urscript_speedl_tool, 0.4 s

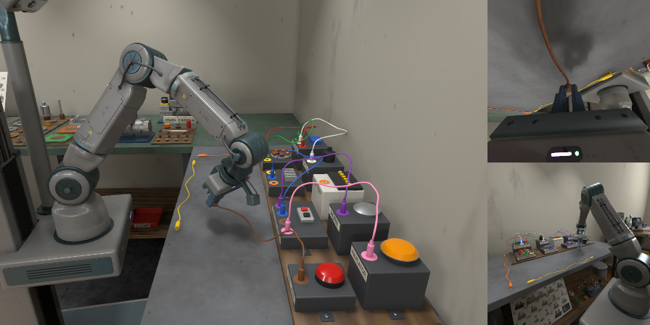R -84 438 813, -43 80 42, -69 1 -72, 10. Camera 495, 0 37 93, 100 0 0

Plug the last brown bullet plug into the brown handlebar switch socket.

speedl(in_tool([0.028, 0.014, -0.129, -0.24, 0.91, -0.55]), a=5)
rq_move(255)
